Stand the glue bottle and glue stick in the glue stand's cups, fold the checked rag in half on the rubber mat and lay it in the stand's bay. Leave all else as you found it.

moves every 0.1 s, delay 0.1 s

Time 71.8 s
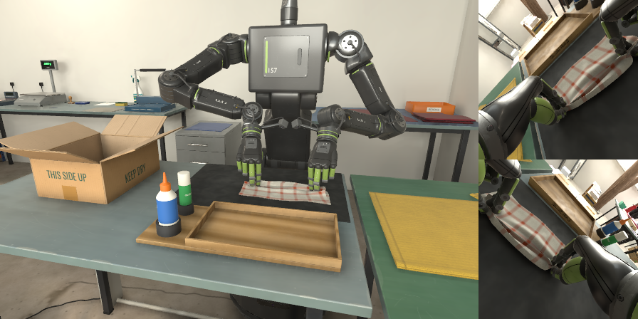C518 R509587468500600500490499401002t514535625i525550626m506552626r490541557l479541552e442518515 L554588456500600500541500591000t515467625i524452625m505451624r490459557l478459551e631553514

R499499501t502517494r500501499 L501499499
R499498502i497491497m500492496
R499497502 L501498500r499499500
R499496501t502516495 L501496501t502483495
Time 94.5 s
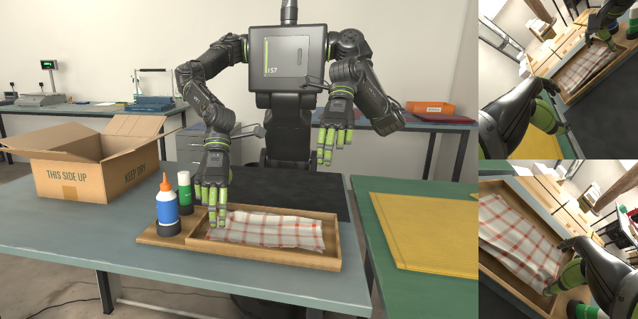C518 R486580407500600501491501400091t515494625i524600626m506600626r490540566l479539560e460511500 L552555428500600500540500592070t515495624i524411625m506411625r490460566l479461560e617543489

hold
hold
R501500501
R501506501500499499500
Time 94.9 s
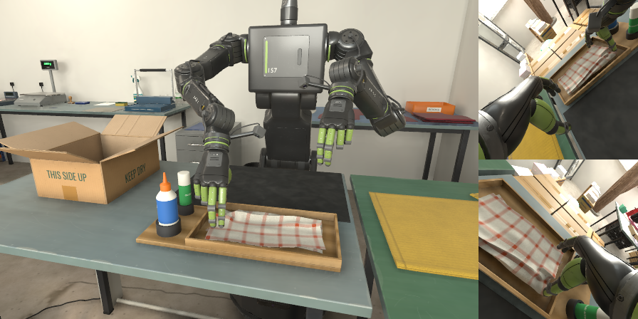C518 R486580408500600501491501400091t515494625i524600626m506600626r490540566l479539560e459511500 L552555428500600500540500592070t515495624i524411625m506411625r490460566l479461560e617543489

R501511501
R500512501
R501510501500500500500
R500506502
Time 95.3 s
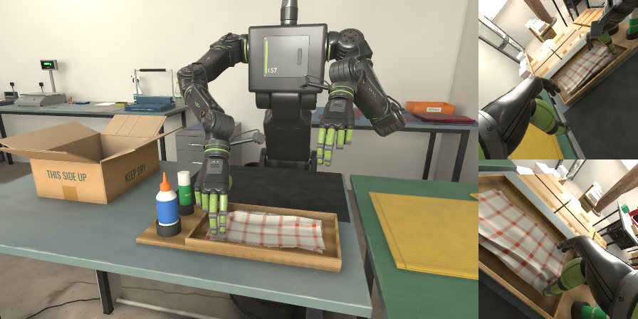C518 R486584407501600501491501400091t515494625i524600626m506600626r490540566l479539560e461513500 L552555428500600500540500592070t515495624i524411625m506411625r490460566l479461560e617543489

R500502502t500501500
Rt500506501i500497500m501497500r500500499l500500498
R500502502t500511502i499495501m500494500r500500497l501500497
hold
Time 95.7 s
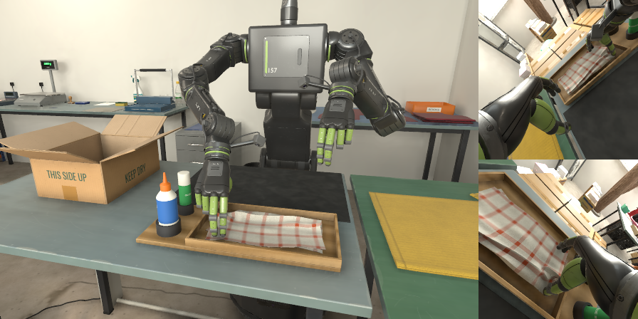C518 R486585407500600500491500400087t515497625i524598626m506599625r490540565l478539559e462514500 L552555428500600500540500592070t515495624i524411625m506411625r490460566l479461560e617543489

Rt500505501r500500497l501501497
Rt501500500i500499500m500499501r500500497
R499503502t500498499i500500499m500501500r500500497l500500498
Rt500497499i500501499r500501498l500501498
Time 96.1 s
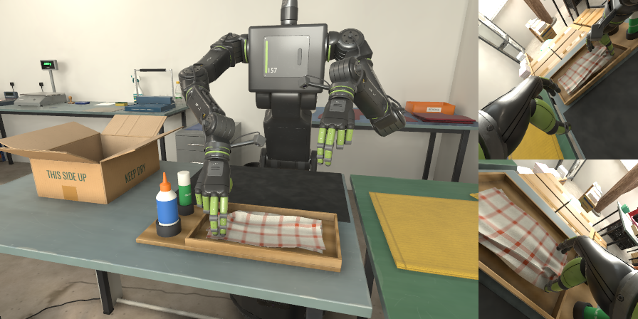C518 R487585407501600500492501400080t515501626i523597626m506595625r490540561l479540556e462514500 L552555428500600500540500592070t515495624i524411625m506411625r490460566l479461560e617543489

Rl500500499
Ri498493500m498489500r499501500
Ri498490501m498487501l500500501
Ri498490501m498487501
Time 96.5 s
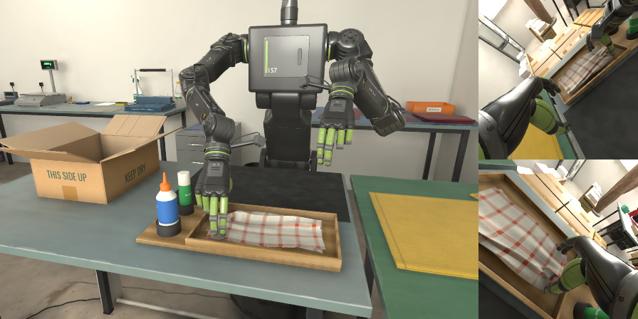C518 R487585407500600500492500400079t514499625i522594626m505591625r490541560l479540554e463514500 L552555428500600500540500592070t515495624i524411625m506411625r490460566l479461560e617543489

Ri499491500
Rm500496500
hold
hold
hold
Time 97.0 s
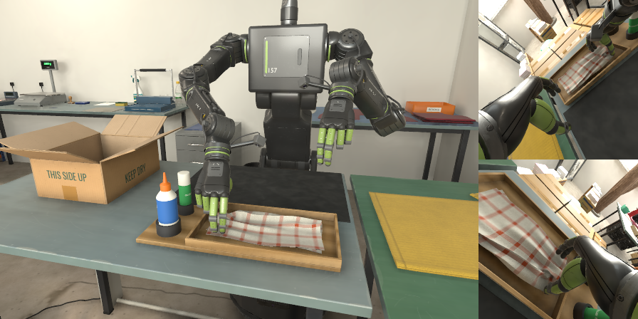C518 R487585407501600500492500400070t514498625i521585626m504582625r490541561l478540555e463514500 L552555428500600500540500592070t515495624i524411625m506411625r490460566l479461560e617543489

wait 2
R499489502t501504499i503508500m503512500r500500502l500499502
R499479504t501505499i504510500m504514500
R500469507t500503499i503508499m503510500r500500502l500500502
R503466515i501501500m500502500r500500502l501500502
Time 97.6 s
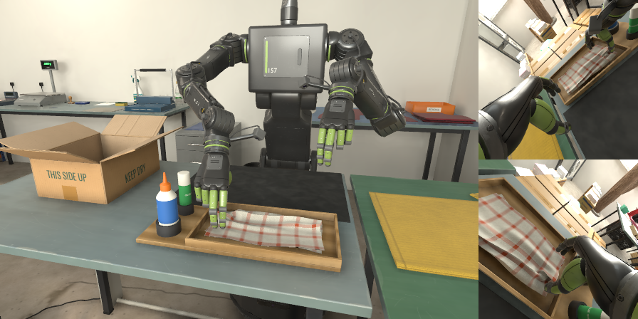C518 R486580408501600501492501400076t515503624i524593626m507593625r490541562l478539557e460512500 L552555428500600500540500592070t515495624i524411625m506411625r490460566l479461560e617543489

R505465528m499498500r500500502
R507470540t500499500r500500502e467484515
R508472546l500500501
R509474547r500499501
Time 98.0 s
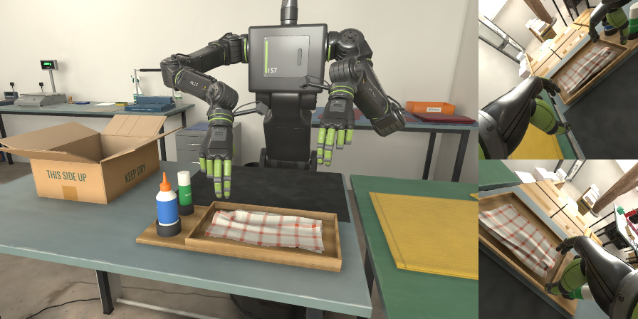C518 R489566420500600500491500400075t515502624i524592626m506592625r490541565l479539559e448505505 L552555428500600500540500592070t515495624i524411625m506411625r490460566l479461560e617543489

R510475546501501500500r500499501
R509477543
R507481534e487490510
R505487524
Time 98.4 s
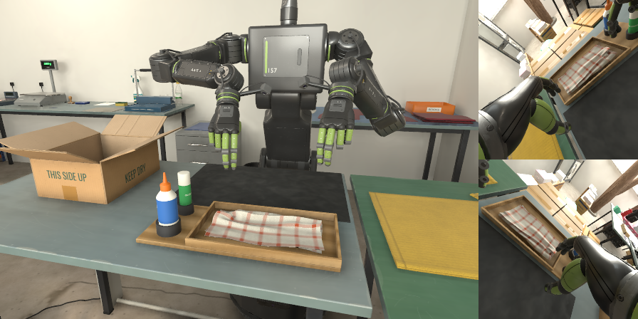C518 R493556439500600500491500400076t515502624i524592626m506592625r490540566l478539559e437502513 L552555428500600500540500592070t515495624i524411625m506411625r490460566l479461560e617543489

R503494512 L500499501
R501498504
hold
hold
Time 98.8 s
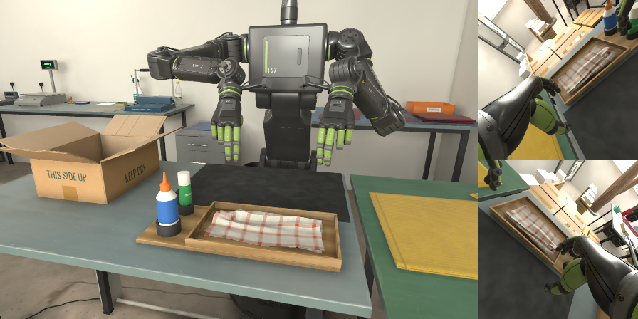C518 R494554443500600501491501400076t515502624i524592626m506592625r490540566l478539559e435499514 L552555428500600500540500592070t515495624i524411625m506411625r490460566l479461560e617543489

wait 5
R501499501
hold
hold
hold
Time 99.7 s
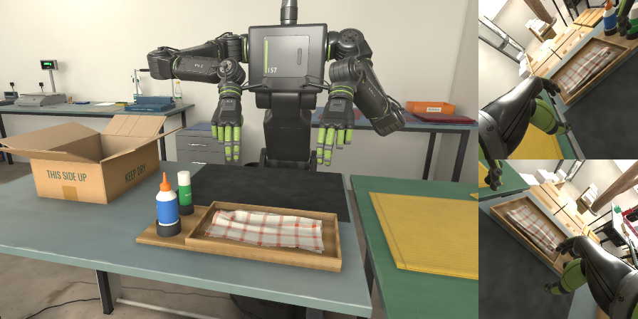C518 R494554443500600501491501400076t515502624i524592626m506592625r490540566l478539559e435499514 L552555428500600500540500592070t515495624i524411625m506411625r490460566l479461560e617543489

hold
hold
hold
hold
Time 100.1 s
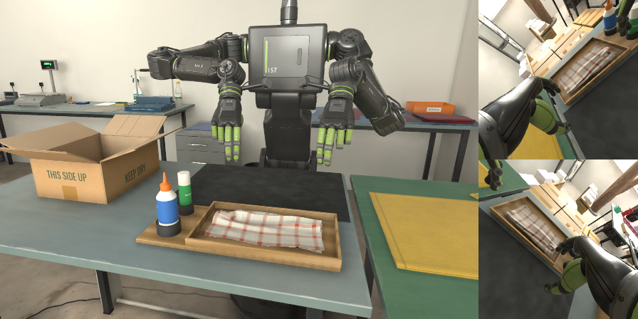C518 R494554443500600501491501400076t515502624i524592626m506592625r490540566l478539559e435499514 L552555428500600500540500592070t515495624i524411625m506411625r490460566l479461560e617543489

hold
hold
hold
hold
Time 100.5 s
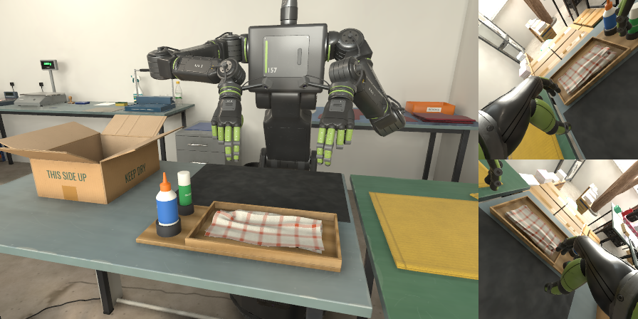C518 R494554443500600501491501400076t515502624i524592626m506592625r490540566l478539559e435499514 L552555428500600500540500592070t515495624i524411625m506411625r490460566l479461560e617543489

done
